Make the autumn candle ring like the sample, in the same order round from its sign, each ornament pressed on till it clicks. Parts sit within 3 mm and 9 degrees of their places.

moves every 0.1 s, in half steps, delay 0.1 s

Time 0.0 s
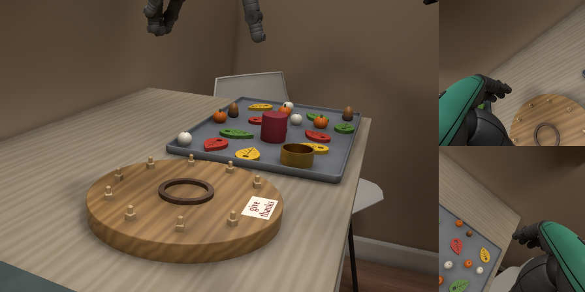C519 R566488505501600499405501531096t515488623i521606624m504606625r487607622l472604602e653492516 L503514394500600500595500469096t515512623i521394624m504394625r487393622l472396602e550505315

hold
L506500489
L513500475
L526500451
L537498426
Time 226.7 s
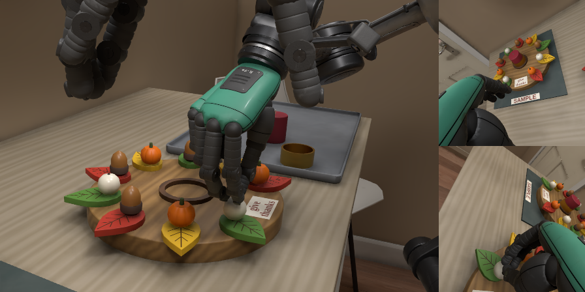C519 R512554370501600500438501421000t516542622i523555624m506557624r490540565l479539559e558528465 L502514315500600500600500492096t515512623i521394624m504394625r487393622l472396602e577496251

R504522505
R504526505r500500498
R500500500500500500500l501501499
R500498500501500497500
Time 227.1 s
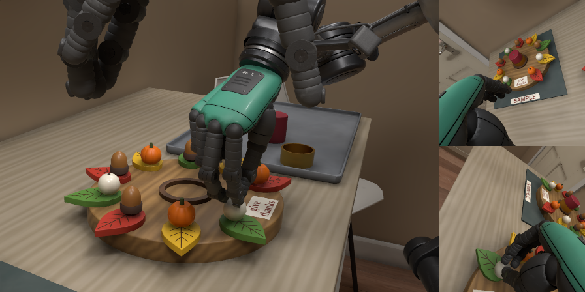C519 R512555370500600500438500421002t515540623i523556624m506559624r490540563l478539558e558528465 L502514315500600500600500492096t515512623i521394624m504394625r487393622l472396602e577496251

hold
Rt500501500i500499500m500499500
hold
hold
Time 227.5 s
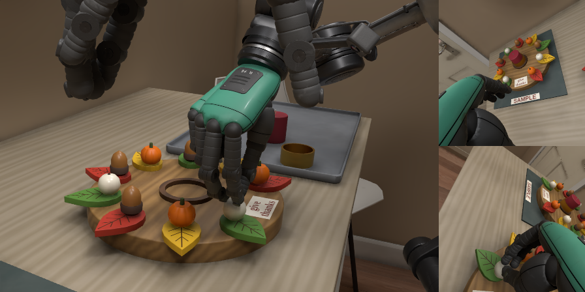C519 R512554370501600500438501421001t516541623i523554624m506558624r490540563l479540557e558528465 L502514315500600500600500492096t515512623i521394624m504394625r487393622l472396602e577496251

R502498499
R502494499t500496500i500503500m500502500r500500501
R502492499t500489502i500510501m500507501r500500502l500500501
Rt499486502i500513501m500510501l500500502
R501500502r500500502
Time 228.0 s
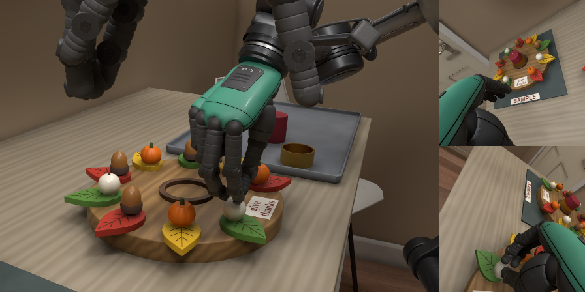C519 R512553370501600500438501421008t516537623i523558625m506561624r490540564l479540557e558528465 L502514315500600500600500492096t515512623i521394624m504394625r487393622l472396602e577496251

R501508502t500494500l500499501
R500516500l500499501
R500522500t500506500i500498500m500497500
R500520500t500506500i500496500m500495500
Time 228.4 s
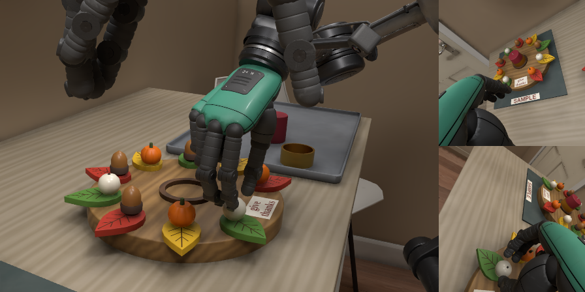C519 R513555370501600500438501421026t515526624i523567625m506568625r490540566l479539559e558528465 L502514315500600500600500492096t515512623i521394624m504394625r487393622l472396602e577496251

R500514500i500496500
R500508500t500499500i500495500m500501500
Rt500505499i500499500m500499500
R500506500502500499500t501511497i500497499m500496498r500500498l500500498
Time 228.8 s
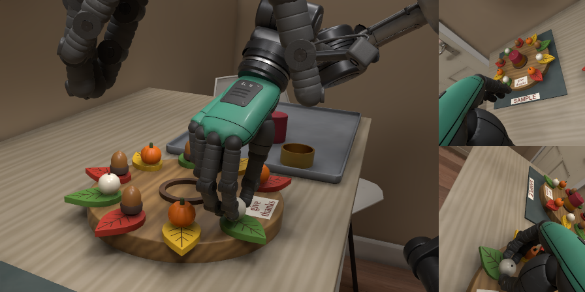C519 R512558370501600500438500421021t515529625i524564626m506565625r490540566l479539560e559529465 L502514315500600500600500492096t515512623i521394624m504394625r487393622l472396602e577496251

Rt501516495i499495498m500492497r500500497l501500497
Rr500500497
Rr500500497l501501497
R500502500r500500497
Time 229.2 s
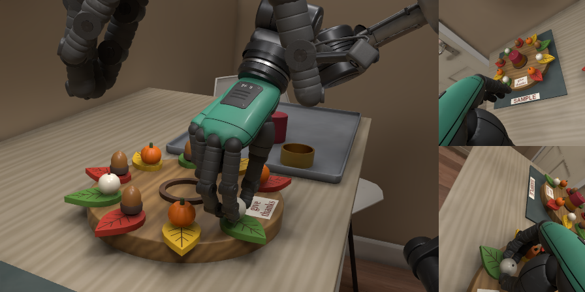C519 R513558370501600501438501421019t515530624i524564625m507565625r490540563l479539557e559529465 L502514315500600500600500492096t515512623i521394624m504394625r487393622l472396602e577496251

R500496500r500500497l500500498
R500492500r500500497l500500498
hold
Rt501514496i499494498r500501498l500501498
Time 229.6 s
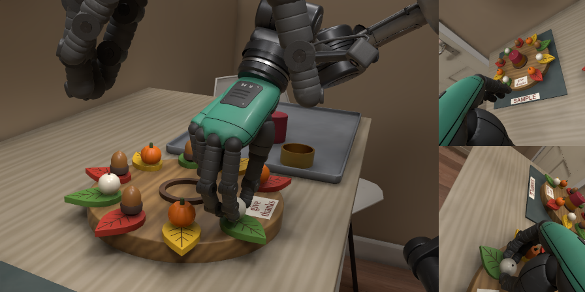C519 R513558370501600501438502421019t515531624i524564625m507565625r490540560l479540554e559529465 L502514315501600500600500492096t515512623i521394624m504394625r487393622l472396602e577496251

R500494500
hold
Rt501510497i499496499m500495498r500501499
Rt500504499i500499499m500498499r499500500
Rt500499500i500501500m500501500r500499500
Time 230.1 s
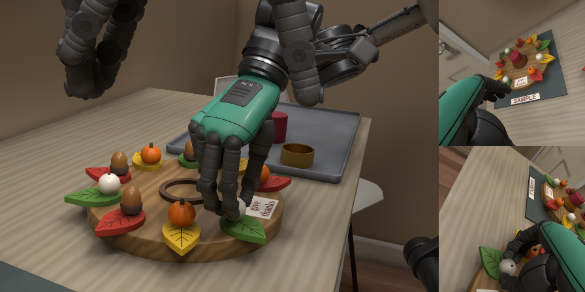C519 R512558370501600501438501421019t516531624i524564625m507565625r490541557l479541552e559529465 L502514315500600500600500492096t515512623i521394624m504394625r487393622l472396602e577496251

R502482504t500499500i500502500m500502500
R505468511500496500500i500501500m500501500
R516460534500488500500t500498500i500502500m500502500r500500501l500500501
R528462562500482500500t499492500i500507500m500507500r500500502l500498503
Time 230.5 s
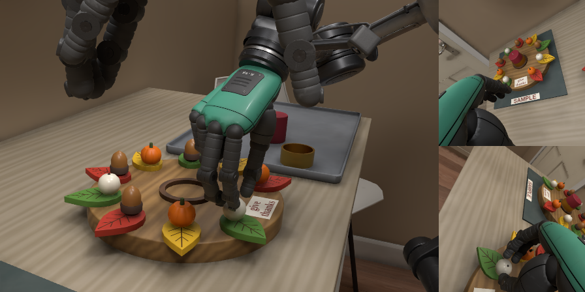C519 R513554371501600501439501421021t516530624i524565625m507566625r491540558l479541552e558528466 L502514315500600500600500492096t515512623i521394624m504394625r487393622l472396602e577496251

R538474586500476500500t499486500i500513500m500512500r500501505l500499505
R543490599499470498500t500483500i500516500m500516500r500500504
R544502603499468498500t500484500i500515500m500515500r500499503l500500503
R546508602502468499500m500509500r500499503
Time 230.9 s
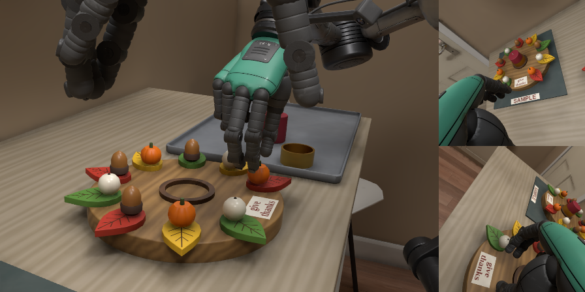C519 R520548387500600500454500411047t515516624i524578625m507579625r491541562l478539557e568522481 L502514315500600500600500492096t515512623i521394624m504394625r487393622l472396602e577496251

R546512602502470499500l500500502
R546514602501470497500t500498500
R544518603501468497500r499501501l501500501
R544520601499468498500
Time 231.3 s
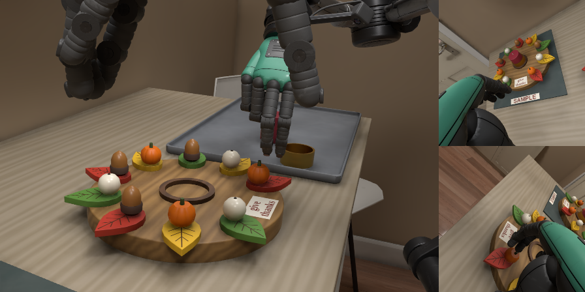C519 R530550409500600500475500403066t515506624i524587625m507588625r491540565l478539559e587512496 L502514315500600500600500492096t515512623i521394624m504394625r487393622l472396602e577496251

R543522599499470498500
R541522594501472497500r500500501
R532520573502478499500
R522516549502486499500
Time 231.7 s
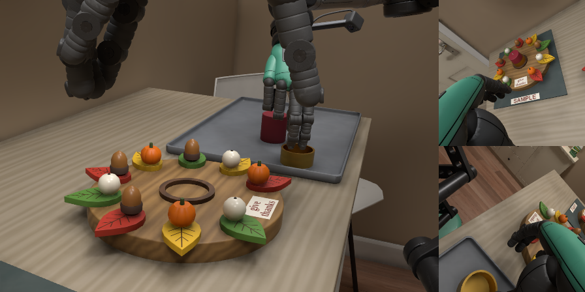C519 R539554429501600500497500400067t515506624i524587625m507588625r490540566l479539559e603498502 L502514315500600500600500492096t515512623i521394624m504394625r487393622l472396602e577496251

R510510524
R503504507499498498500
hold
hold
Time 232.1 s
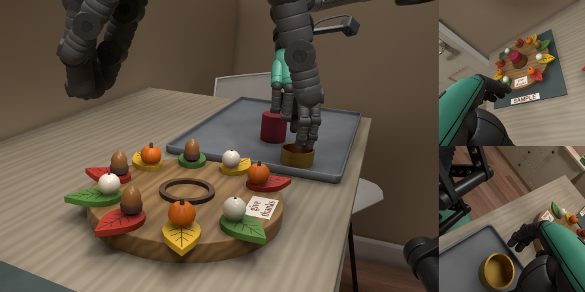C519 R542556435501600499503499400067t515506624i524587625m507588625r490540566l479539560e606493503 L502514315500600500600500492096t515512623i521394624m504394625r487393622l472396602e577496251

R501514502
R501526502
R503528501
R503524501t500503500i500496500m500497500
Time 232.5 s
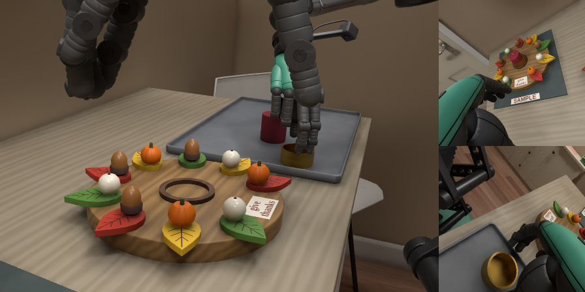C519 R542559436501600499503499400067t515506624i524587625m507588625r490540566l479539560e606494503 L502514315500600500600500492096t515512623i521394624m504394625r487393622l472396602e577496251

R500516500t500505500i500494500m500495500
R500508500t500505500i500494500m500495500
Rt500505500i500494500m500495500
R500502500t500504500i500495500m500495500
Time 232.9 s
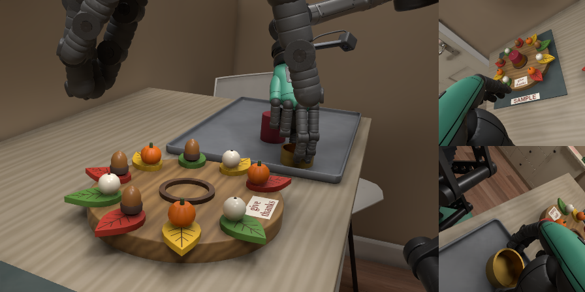C519 R542563436501600499503499400058t515510624i524582625m507583625r490540566l479539560e606495503 L502514315500600500600500492096t515512623i521394624m504394625r487393622l472396602e577496251

Rt500504500i500495500m500495500
R500502500t500499500i500501500m500495500
Rt500504500i500499500m500499500
Rt501512499i499496500m499496499r500500497l500500498
Rt501519497i499492499m499493498
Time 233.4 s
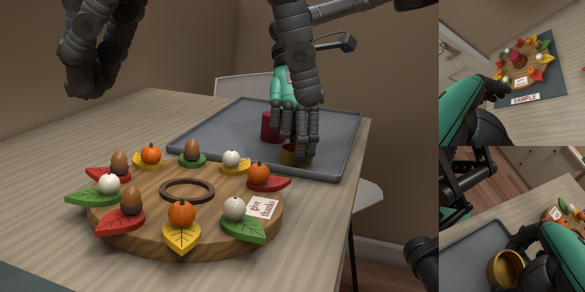C519 R542563436501600499503499400052t515511624i524579625m507579625r490540566l479539560e605496503 L502514315500600500600500492096t515512623i521394624m504394625r487393622l472396602e577496251

Ri499492499r500500497l501500497
R499498498t501518497i499490499m500491498r500500497
R496486495r500500497l501501498
R491470489502504499500r500500497l500500498
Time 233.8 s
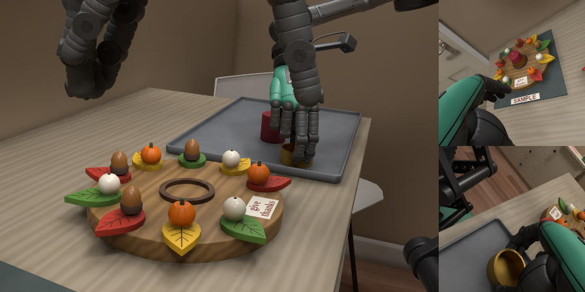C519 R542563436501600499503499400049t515514624i523578625m506579625r490540562l479539556e605496503 L502514315500600500600500492096t515512623i521394624m504394625r487393622l472396602e577496251

R474458474502512499500r500500497l500500498
R458452455500520500500
R442452437498526501500t500518498r500501497l500501498e446548485
R434460428500530500500
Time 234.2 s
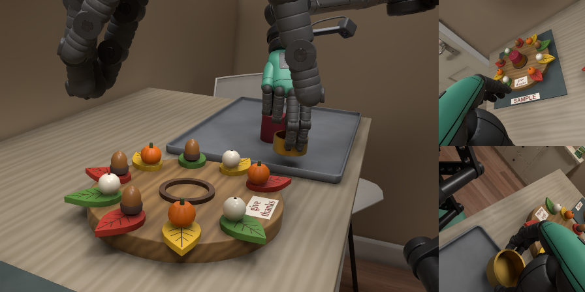C519 R537556430501600500495500400049t515514624i523578625m506579625r490540559l479540554e602500502 L502514315500600500600500492096t515512623i521394624m504394625r487393622l472396602e577496251

R428468424501534502500
R428474424501534502500r500501499l500501498
R427478422500534500500
R429484421498536501500
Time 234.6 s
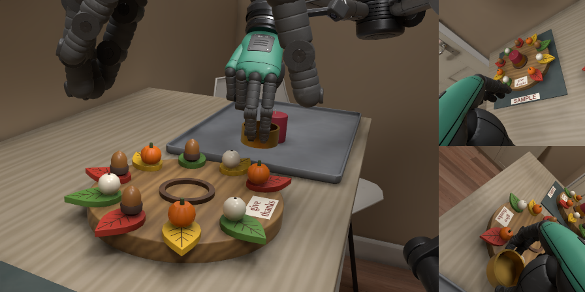C519 R522548415501600501472501404049t514514624i523577625m506579625r490541557l478541552e585512495 L502514315500600500600500492096t515512623i521394624m504394625r487393622l472396602e577496251

R426492420499536503500r499502499
R427502422501534502500
R437522431501530502500
R449538445499524503500
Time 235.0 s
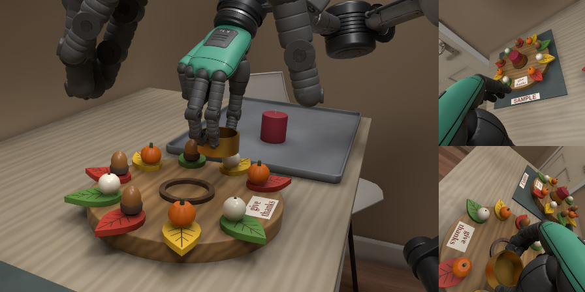C519 R506547398502600501448501414049t514514624i524577625m506578625r490543556l478541551e567519482 L502514315500600500600500492096t515512623i521394624m504394625r487393622l472396602e577496251

R470544469499514503500
R489538489501506502500
R499524498
hold
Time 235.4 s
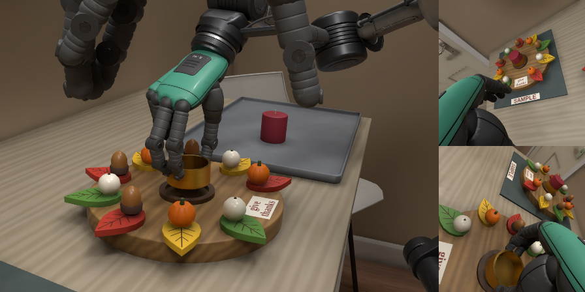C519 R498555390501600500439501421049t514514624i524577625m506578625r490543556l478541551e562524474 L502514315500600500600500492096t515512623i521394624m504394625r487393622l472396602e577496251

hold
R501500502
hold
hold
R499500498499500503500
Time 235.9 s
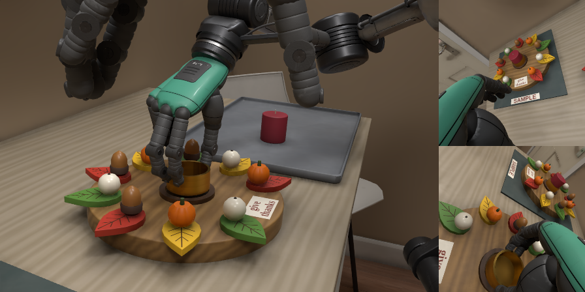C519 R498556390501600501439501421049t514514624i524577625m506578625r490543556l478541551e563524474 L502514315500600500600500492096t515512623i521394624m504394625r487393622l472396602e577496251

R498502496498500505500
R498506496496500506500
R499508498
R500508500
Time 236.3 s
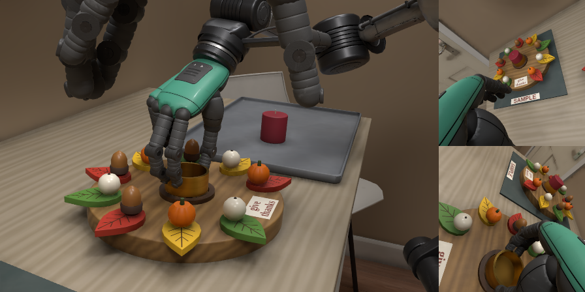C519 R498557389498600499439498421049t514514624i524577625m506578625r490543556l478541551e564525475 L502514315500600500600500492096t515512623i521394624m504394625r487393622l472396602e577496251

R498510501
R498498501
hold
hold
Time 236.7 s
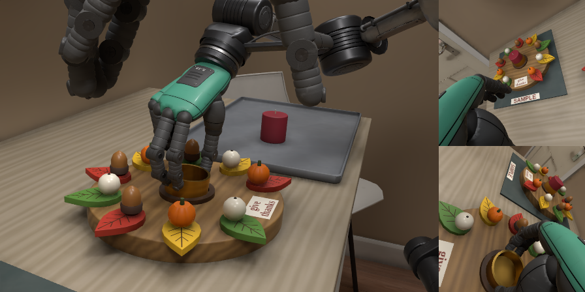C519 R498557389497600498439497421049t514513625i524577625m506578625r490543556l478541551e564525475 L502514315500600500600500492096t515512623i521394624m504394625r487393622l472396602e577496251

hold
hold
hold
hold
R497498499501500497500
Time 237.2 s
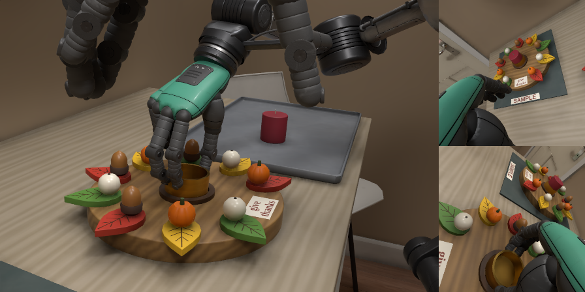C519 R498557389498600499439497421049t515513625i524577625m506578625r490543556l478541551e564525475 L502514315500600500600500492096t515512623i521394624m504394625r487393622l472396602e577496251

R497498499500500496500
R497502499498500494500
R498506501498500496500
R498508501
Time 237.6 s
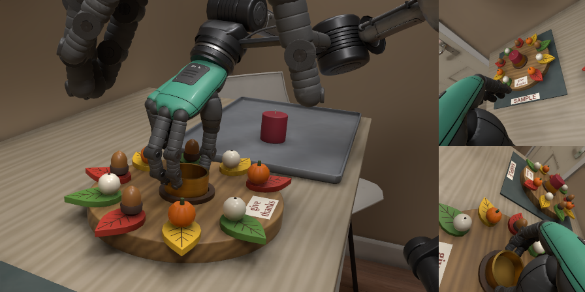C519 R498557389501600498438499421049t515513625i524576625m506577625r490543556l478541551e563525474 L502514315500600500600500492096t515512623i521394624m504394625r487393622l472396602e577496251

R500498500
Rt501519497m501493499
hold
hold
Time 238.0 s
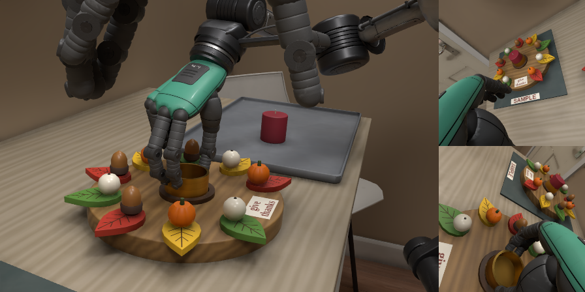C519 R498557389501600498438499421049t514513625i524576625m506578625r490543556l478541551e563525474 L502514315501600500600500492096t515512623i521394624m504394625r487393622l472396602e577496251

R500500500
hold
R497502499499500498500
R497504499497500497500
R497506499497500497500
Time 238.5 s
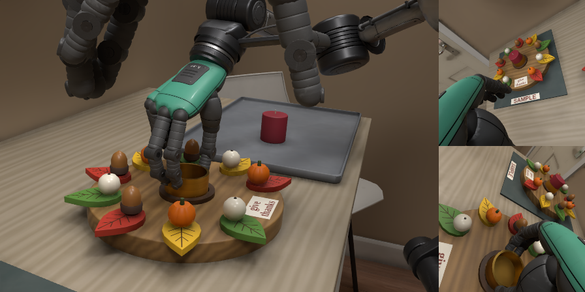C519 R498557389501600498438499421049t514513625i524576625m506578625r490543556l478541551e563525474 L502514315500600500600500492096t515512623i521394624m504394625r487393622l472396602e577496251

R498498501500500500500
hold
hold
hold
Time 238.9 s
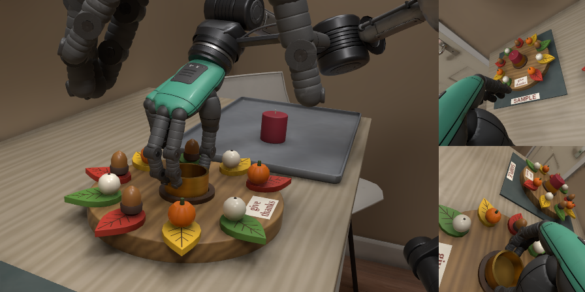C519 R498556389502600497438499421049t515513624i524576625m506577625r490543556l478541551e563525474 L502514315500600500600500492096t515512623i521394624m504394625r487393622l472396602e577496251

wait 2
R497502499
R497502497501500502500
hold
R498500501
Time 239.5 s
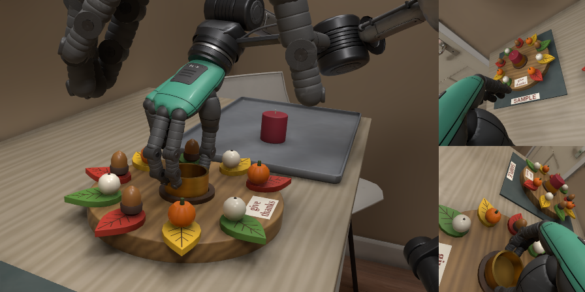C519 R498556389501600497438499421049t515513624i524576625m506577625r490543556l478541551e563525474 L502514316500600500600500492096t515512623i521394624m504394625r487393622l472396602e577496251

hold
R497500499
hold
hold
hold
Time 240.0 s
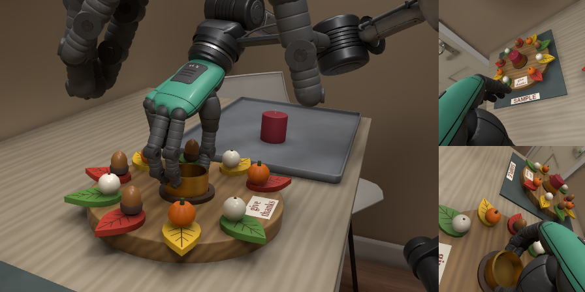C519 R498556389501600497438499421049t515513624i524576625m506577625r490543556l478541551e563525474 L502514315500600500600500492096t515512623i521394624m504394625r487393622l472396602e577496251

R497500499501500502500
R497500497502500506500
R497502497
R497506497
R497510499501500502500
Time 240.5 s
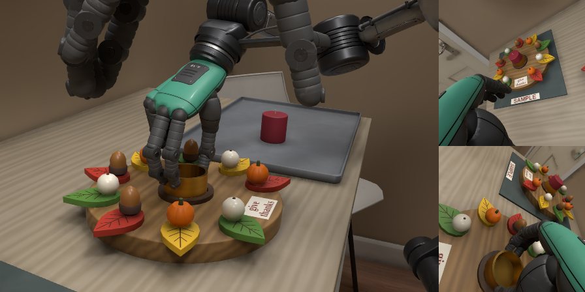C519 R497557389499600498438498421049t515513624i524576625m506577625r490543556l478541551e563525474 L502514315500600500600500492096t515512623i521394624m504394625r487393622l472396602e577496251

R498512501
R500498500500500500500
R498496501
hold
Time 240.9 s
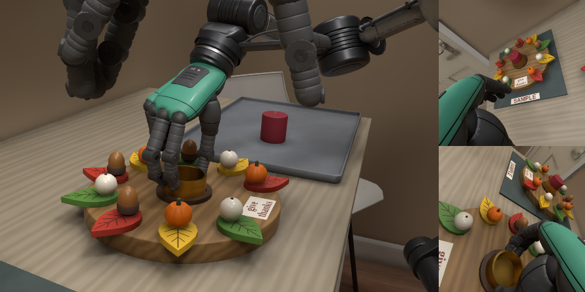C519 R497557389498600499439498421049t515513624i524576625m507577625r490543556l478541551e563526474 L502514315500600500600500492096t515512623i521394624m504394625r487393622l472396602e577496251

hold
hold
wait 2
R500502500
R500504500t502520497m500493499
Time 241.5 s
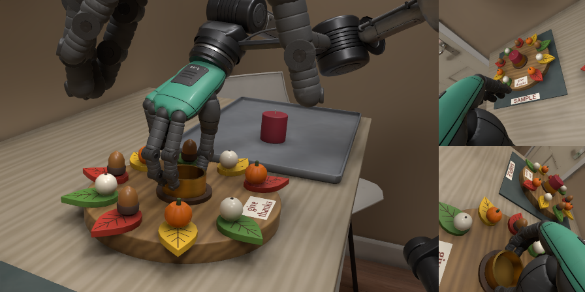C519 R497557389499600499439498421049t515513624i524576625m507577625r490543556l478541551e563525474 L502514315500600500600500492096t515512623i521394624m504394625r487393622l472396602e577496251

R500506500
R500506500
R500504500
hold
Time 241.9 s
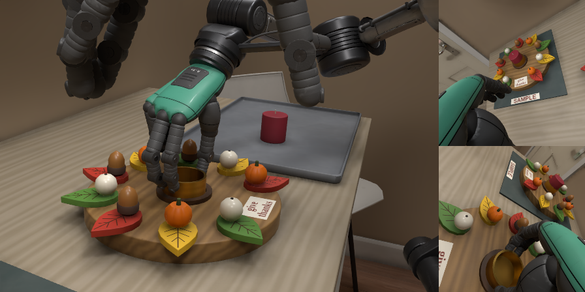C519 R497558389498600499439498421049t515513624i524576625m506578626r490543556l478541551e563526474 L502514315500600500600500492096t515512623i521394624m504394625r487393622l472396602e577496251

hold
R500504500t501509499i499495499m500496499
R501506502t500499500i500499500m500499500
R501504502i500501500m500501500
R502502504t500499500i500502500m500502500
R503500503t500499500i500502500m500502500
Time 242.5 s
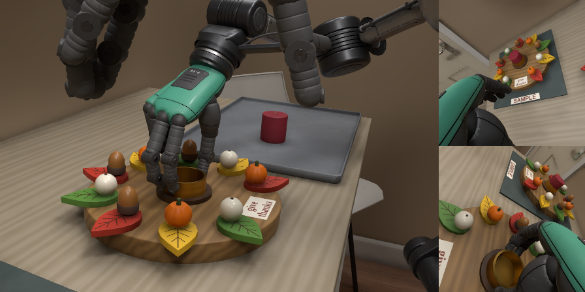C519 R497558389498600499439498421052t515511624i524578625m506579626r490543556l478541551e564526474 L502514315500600500600500492096t515512623i521394624m504394625r487393622l472396602e577496251

R503496501t500497500i500503500m500503500
R500484500t500493500i500508500m500508500r500499504l500499503
R500472504t500499500i500504500m500503500
R510460524r501497504l501498506
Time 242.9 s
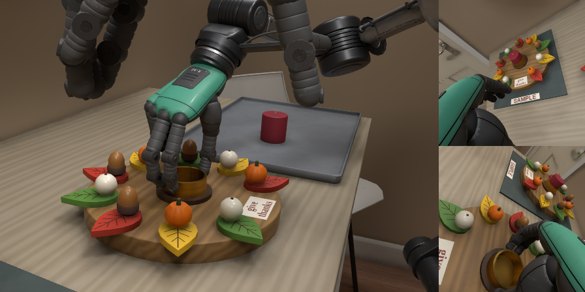C519 R497557389499600499438498421060t515508624i524582626m506583626r490542557l478541551e564525474 L502514315500600500600500492096t515512623i521394624m504394625r487393622l472396602e577496251

R522454547r500499505l501499503
R534460568501500497500r500499505l500500503
R542470582r500500504l500500502
R545480589m500500499
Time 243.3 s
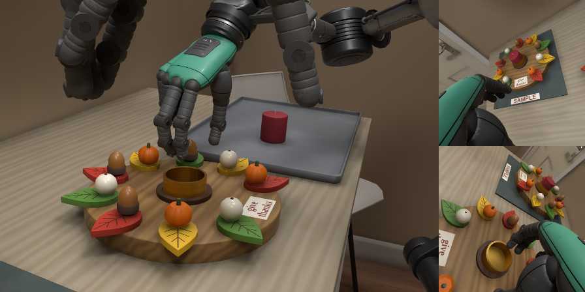C519 R501548398499600499438498421060t515509624i524584625m506584626r490540563l478539557e568521482 L502514315500600500600500492096t515512623i521394624m504394625r487393622l472396602e577496251

R544486592l501500502
R544490592501500497500r500500501
R546492591
R546496591500500496500
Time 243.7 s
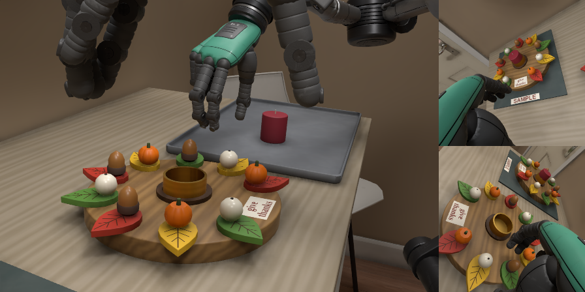C519 R511545417499600499438499421060t515509624i524584625m506584625r490540566l479539559e585512495 L502514315501600500600500492096t515512623i521394624m504394625r487393622l472396602e577496251

R544498592
R544500592
R546502591501500497500
R546502591
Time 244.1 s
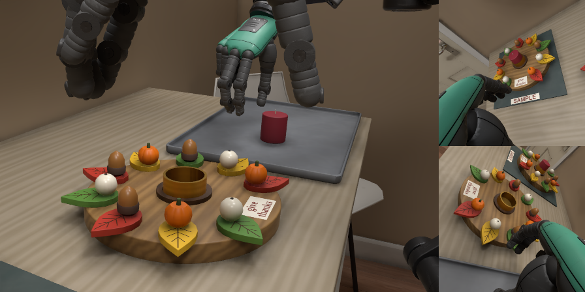C519 R521544437501600499438499421060t515509624i524584625m506584625r490540566l479540559e604494503 L502514315501600500600500492096t515512623i521394624m504394625r487393622l472396602e577496251

R544506592501500497500e565412489
R543510588
R540514581
R529518560501500497500
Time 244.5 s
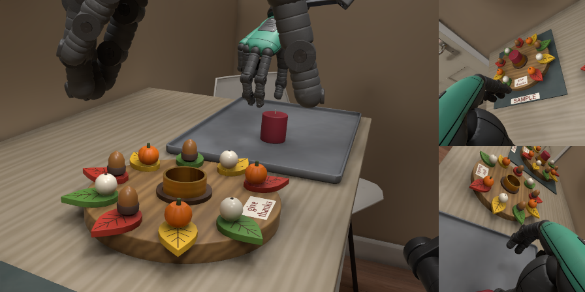C519 R531546456501600499438500421060t515509624i524584625m506584625r490540566l479540559e619474501 L502514315501600500600499492096t515512623i521394624m504394625r487393622l472396602e577496251

R519518535
R509512516
hold
R500500500
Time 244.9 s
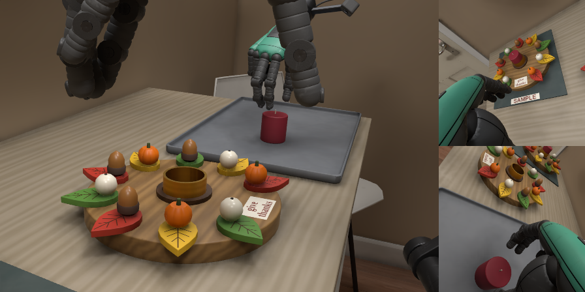C519 R535549465502600499438500421060t515509624i524584625m506584625r490540566l479540559e623471500 L502514315500600500600500492096t515512623i521394624m504394625r487393622l472396602e577496251

hold
R500502500
R502516499
R503530501499500503500
R503536501
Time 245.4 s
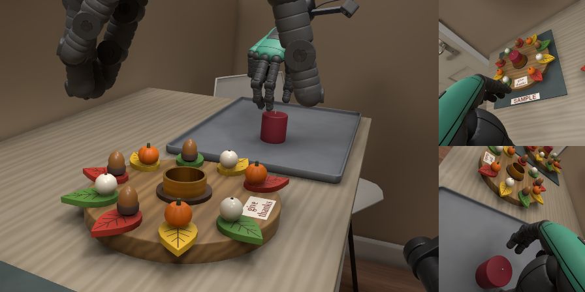C519 R535550465502600499438501421060t515509624i524584625m506584625r490540566l479540559e623471500 L502514315500600500600500492096t515512623i521394624m504394625r487393622l472396602e577496251

R502532499t500503500i499497500m500497500
R502520499t500505500i499495500m500495500
R500508500t500505500i500495500
R500502500t500505500i500495500m500495500
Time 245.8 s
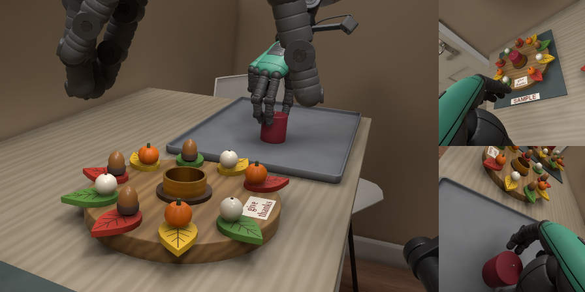C519 R535557465501600498438499421055t515512624i524581625m506581625r490540566l479540559e621473501 L502514316500600500600500492096t515512623i521394624m504394625r487393622l472396602e577496251

R500502500t500504500i500495500m500495500
R500502500t500504500i500495500m500495500
R500502500t500504500i500498500m500499500
Ri500498500m500499500
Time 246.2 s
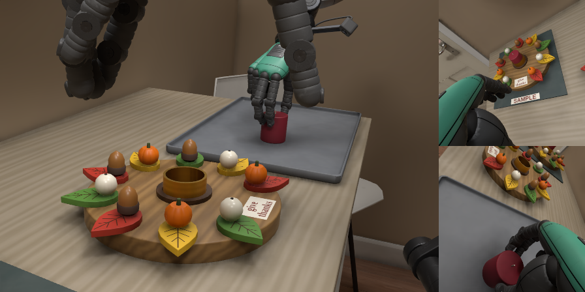C519 R535558465501600498438499421045t515516624i524576626m506576625r490540566l479540559e621473501 L502514315500600500600500492096t515512623i521394624m504394625r487393622l472396602e577496251

Rt501510499i499495499m500496499r500500497l500500498
Rt501516497i499492498m500492498
Rt501517497r500500497l501500497
R500498500t501517497i499490499m500491498r500500497
R498488494i499490499r500500497l501501498
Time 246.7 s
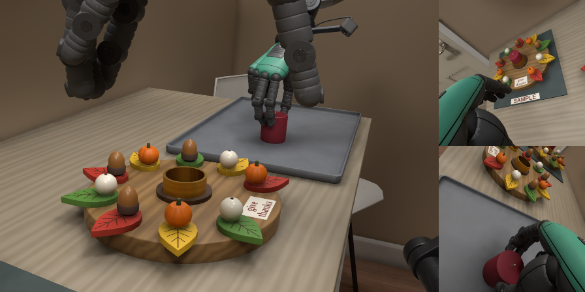C519 R535558465501600498438500421042t515518624i524575625m506576625r490540563l479540557e621474501 L502514315500600500600500492096t515512623i521394624m504394625r487393622l472396602e577496251

R494476485r500500497l500500498
R484464466r500500497l500500498
R473460444
R463464426r500501497l500501498
